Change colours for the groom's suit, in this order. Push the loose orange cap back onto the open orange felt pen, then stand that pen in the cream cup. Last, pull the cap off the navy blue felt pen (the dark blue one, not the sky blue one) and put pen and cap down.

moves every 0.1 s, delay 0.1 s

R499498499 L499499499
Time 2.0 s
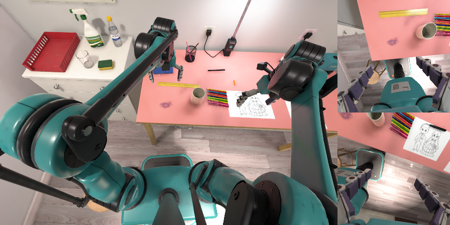C564 R594634325500600500600500507116e538550236 L500641362500600500600500507116e465551265

R500499501500502500500 L502500500500502500500
R501501504500505500500 L506502502500505500500
R503505510500511500500 L514507506500511500500
R506510517500518500460 L524513511500518500460
R509514526500526500460 L535519517500527500460
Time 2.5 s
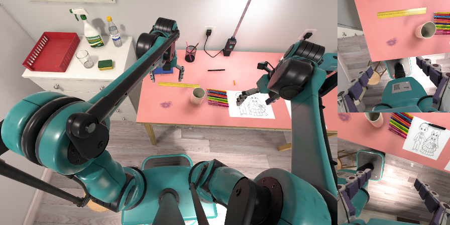C564 R594635326500600500600500502116e539550238 L502642363500600500600500502116e466552266

R512518533500534500460 L546525522500535500460
R514521538500539500500 L552529525500540500460
R515523540501542500460 L556531526500543499460
R515523541501543500460 L557531526500543499470
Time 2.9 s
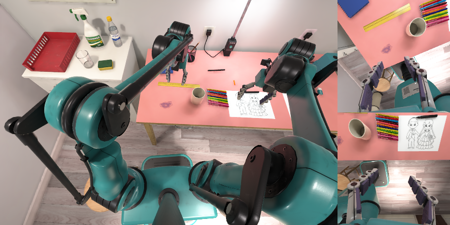C564 R598641336500600499595500468077e546549249 L516649369499600500594501467055e473556277

R514523542501543499464 L557531526501544499500
R514523542500543499500 L557531526501544499500
R514524542500543499500 L557532527501544499500
R515523541501544500500 L557531527500544499500
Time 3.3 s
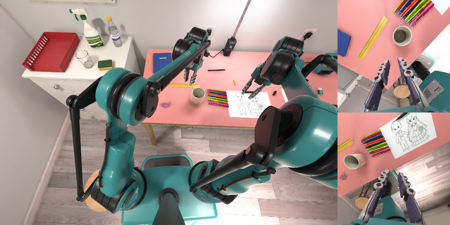C564 R603649350500600499568500427026e554550264 L535660378499600500567500426025e484566290

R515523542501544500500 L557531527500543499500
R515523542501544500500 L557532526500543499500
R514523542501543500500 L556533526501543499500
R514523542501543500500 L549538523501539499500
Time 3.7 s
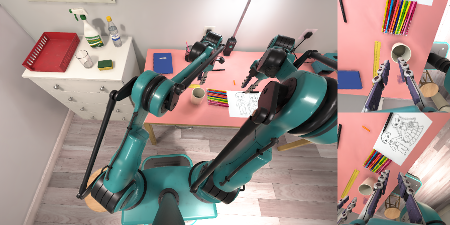C564 R608658364500600499525500403026e562554278 L554671388499600499523499403025e496582302

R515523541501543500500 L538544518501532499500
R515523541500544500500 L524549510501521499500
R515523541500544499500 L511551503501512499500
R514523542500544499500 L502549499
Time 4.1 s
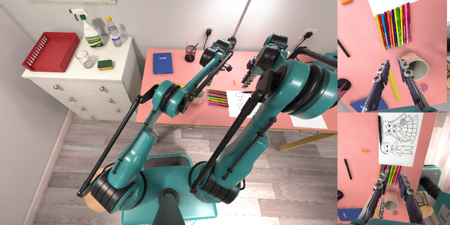C564 R613666378499600500475500403026e568562292 L568686394500600499484499401025e506602309

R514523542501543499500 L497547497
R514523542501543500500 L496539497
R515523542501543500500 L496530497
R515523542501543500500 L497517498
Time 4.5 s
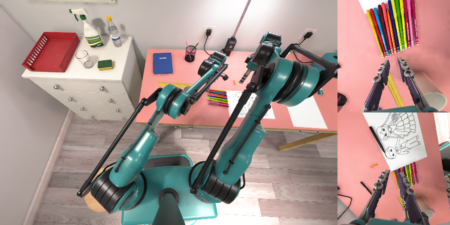C564 R618675392500600499432499427026e574573304 L568702394500600500479500402025e507608311

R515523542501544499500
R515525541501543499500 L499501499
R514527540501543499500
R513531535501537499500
